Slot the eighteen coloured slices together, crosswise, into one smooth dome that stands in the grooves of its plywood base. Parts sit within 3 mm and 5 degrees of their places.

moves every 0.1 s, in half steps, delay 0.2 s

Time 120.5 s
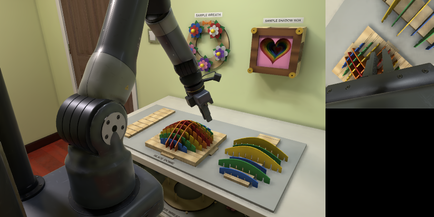C523 R540600451536593509528498404015e490478403

R548504459499536498500
R546504460499536498500
R545504459500538500500
R546504460500536500500
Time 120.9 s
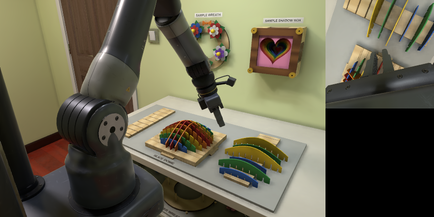C523 R552601441537593497496498400015e497481403

R546504460500536500500
R544504461500536500500
R546504460499538498500
R545506459499536498500
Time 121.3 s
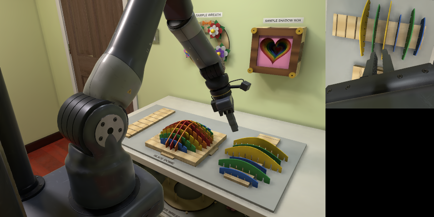C523 R562602433534593487468498405015e504484402

R543512460502536499500
R539520465502534499500
R529528475500524500500
R517532485500512500500
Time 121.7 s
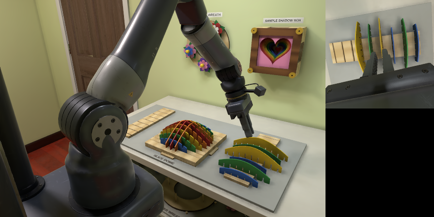C523 R571604425530593479446498416015e509487401

R505520492499504498500
R500506496499502498500
hold
hold
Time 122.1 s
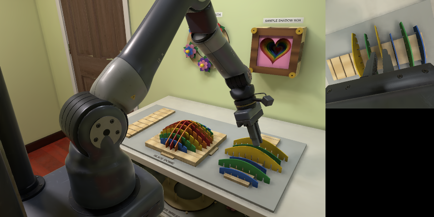C523 R575610421528593475436498423015e515492403

hold
hold
hold
R497496499
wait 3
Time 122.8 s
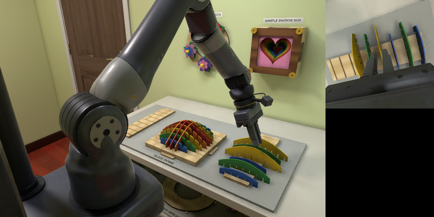C523 R575610421528593474435498424015e514492403

R499512498
R499522498503498501500
R501524497
R501520497
R499512498
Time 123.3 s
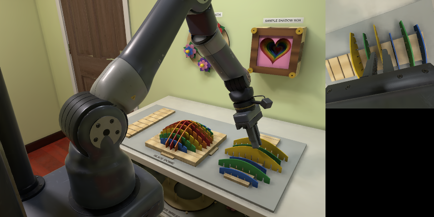C523 R575613421528593476436499423015e516494403

hold
hold
R499498498500500500486
hold
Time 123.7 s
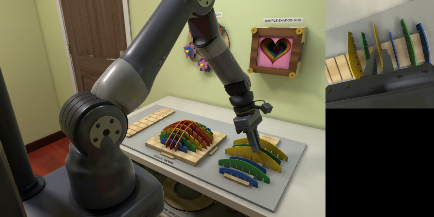C523 R575615421528593476436499423015e517495404

hold
hold
R499496498
R499478498
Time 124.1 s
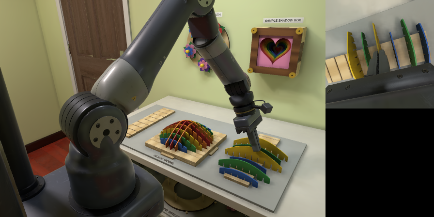C523 R575615421528593476436499423003e517495404

R498456501
R488440507500490500500
R477432516500476500500
R468448524500468500500
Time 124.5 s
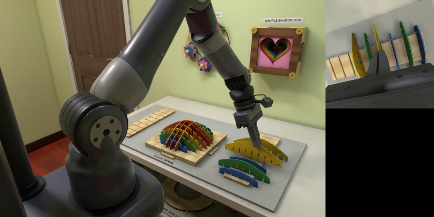C523 R574607422529593477439499421002e513490401

R465470528500466500500
R465486528500464500500
R464490529500462500500
R463490527500462500500
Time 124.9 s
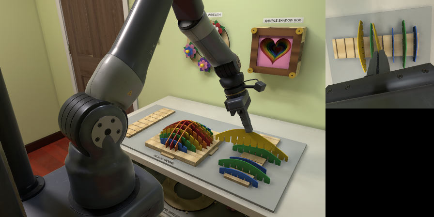C523 R568600427533593483457499410002e506484400

R464490529500464500500
R464490529500464500500
R462490530501464502500
R463490527501464502500
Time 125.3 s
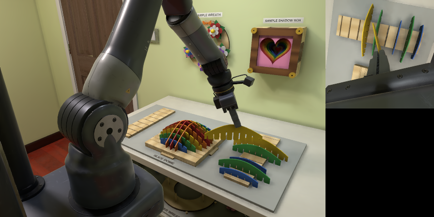C523 R560598434537593493485499401002e500480399

R463492527500464500500
R463492527500464500500
R464490529500464500500
R464490529501464502500
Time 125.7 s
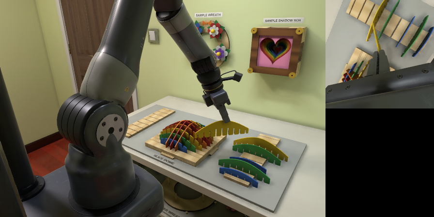C523 R552596441537593504513499401002e495477398

R462490530501462502500
R461490528500462500500
R460490527500464500500
R463490527500464500500
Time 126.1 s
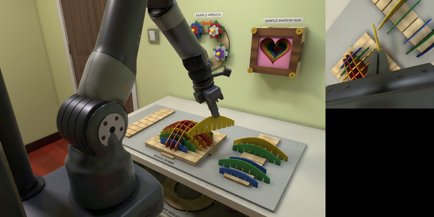C523 R543594449533593515544499410002e490475397

R463492527501464502500
R461492528501464502500
R464492526500466500500
R472500519500474500500
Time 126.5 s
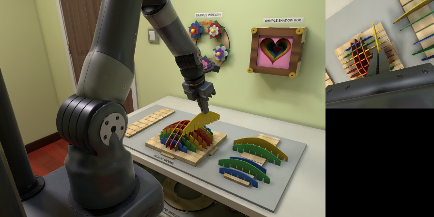C523 R536592454528593523564499423002e487474396

R481508511500482500500
R490508503
hold
hold
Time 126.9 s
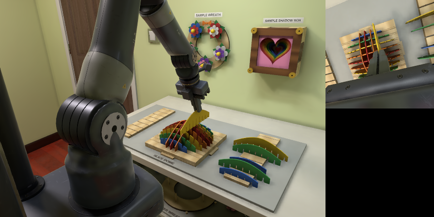C523 R530593458524593527577499436002e486474397

hold
hold
hold
R502498499502498499500
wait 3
R499506498
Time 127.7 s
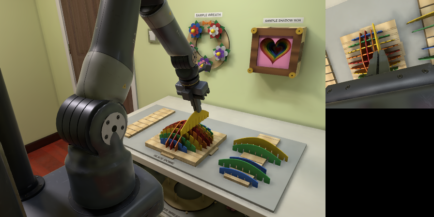C523 R530593458524593528577499436002e486473397

R499514498497500499500
R499518498
R499518498
R499522498
R500528500
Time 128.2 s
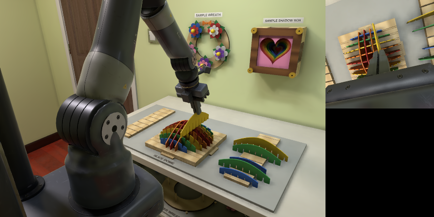C523 R530596458524593527577498436002e487475399

R499532498
R501532497
R501528497
R499526498
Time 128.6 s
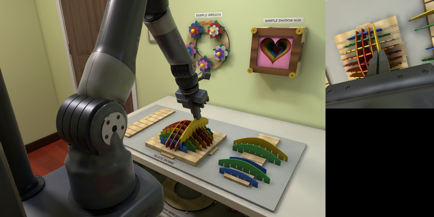C523 R530603459524593527577498436002e490478404

R499522498
R501516497
R501508497
hold
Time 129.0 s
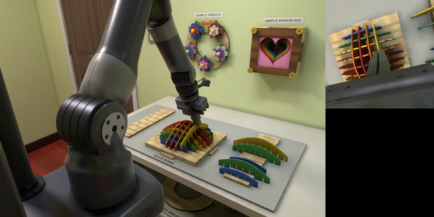C523 R530608459525593527577498436002e492480407

hold
R499498498500500500510
R499498498500502500506
hold
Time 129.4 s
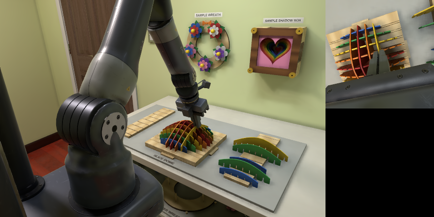C523 R530609458525593527577498436003e492481407

hold
hold
hold
hold
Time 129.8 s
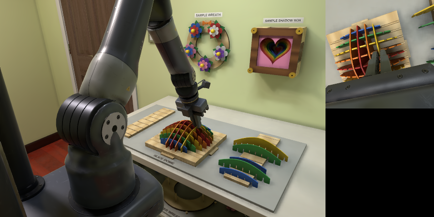C523 R530609458525593526576498435007e492481407

R501478497
R503456498
R515436493502510499500
R528430488502522499508
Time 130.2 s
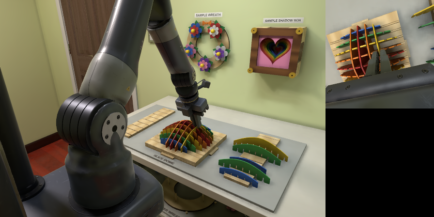C523 R530607458525593526576498436007e491480406

R541450482500530500500
R548480483500536500500
R551498483500538500500
R547508481500536500500
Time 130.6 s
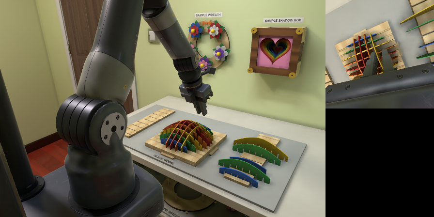C523 R536595456529593523567498426015e488475399

R549512480500536500500
R547512481502536499500
R547512481502536499500
R547512481500536500500
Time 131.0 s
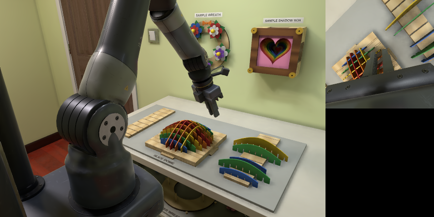C523 R548596452534593513540498408015e494478401

R549512480500538500500
R546512479500538500500
R546512479499536498500
R547514481499536498500
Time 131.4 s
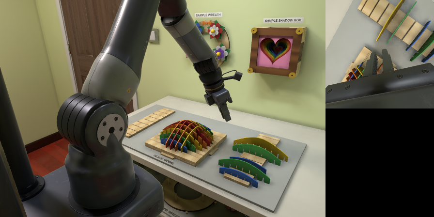C523 R557599448537593504515499401015e498481403

R545514482502536499500
R544512480502536499500
R544512480500536500500
R544512480500536500500
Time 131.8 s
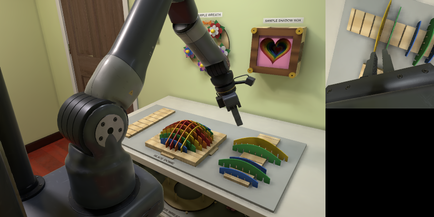C523 R568602444537593494487499401015e505487406

R546512479500536500500
R544512480502536499500
R542512481501536497500
R541514482499534498500
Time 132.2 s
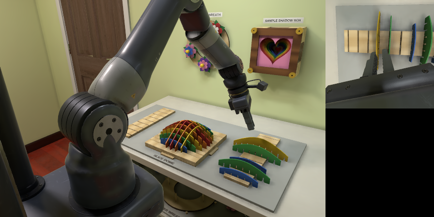C523 R578605440533593484460498408015e512493408

R531518486500526500500
R520518490500516500500
R509510495500508500500
hold
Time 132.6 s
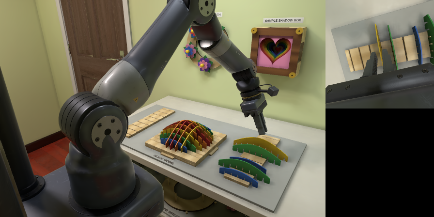C523 R586609436529593476439499421015e518500409

hold
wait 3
R496498498
hold
hold
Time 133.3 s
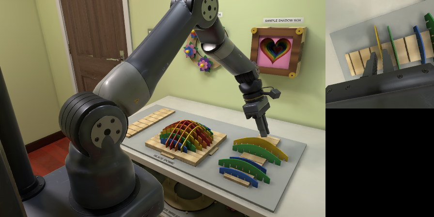C523 R587610436528593475436499423015e520502409

hold
R499510498502500499500
R499520498
R501524497
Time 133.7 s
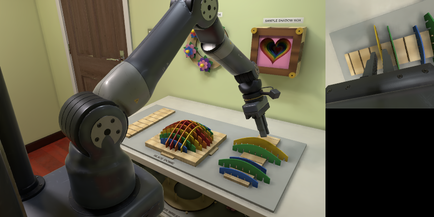C523 R587610436528593475436499423015e520502409

R501522497
R499512498
hold
hold
